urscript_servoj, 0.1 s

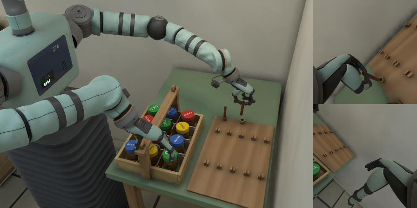R joints 95 67 -86 116 -140 79 -124, 508 -170 1069, -1 0 -100, 100 0 -1, 81, tips 13 -10 103, 18 89 104, 3 90 105. L joints 72 44 -72 54 77 -51 49, 688 268 921, 2 1 -100, -100 0 -2, 1, tips 14 -28 90, 15 -48 92, 5 -36 58. Torso joints 297. Base. Camera 746 -618 1624, -34 71 -62, 93 36 -9
servoj([1.6635, 1.1731, -1.5041, 2.0305, -2.4405, 1.3795, -2.1578]) # right
rq_move(0) # right
set_thumb([0.013, -0.010, 0.103]) # right
set_index([0.018, 0.089, 0.104]) # right
set_middle([0.003, 0.090, 0.105]) # right
servoj([1.2526, 0.7671, -1.2525, 0.9457, 1.3414, -0.8901, 0.8513]) # left
rq_move(252) # left
set_thumb([0.014, -0.028, 0.090]) # left
set_index([0.015, -0.048, 0.092]) # left
set_middle([0.005, -0.036, 0.058]) # left
set_torso([0.297])
set_base([0.000, 0.000, 0.0000])

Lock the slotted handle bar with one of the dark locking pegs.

servoj([1.6632, 1.1731, -1.5047, 2.0323, -2.4425, 1.3803, -2.1558]) # right
servoj([1.2564, 0.9512, -1.2922, 1.2802, 1.1831, -0.9102, 1.0475]) # left
rq_move(255) # left
set_thumb([0.014, -0.031, 0.090]) # left
set_index([0.015, -0.046, 0.091]) # left
set_base([0.000, 0.000, 0.0004])
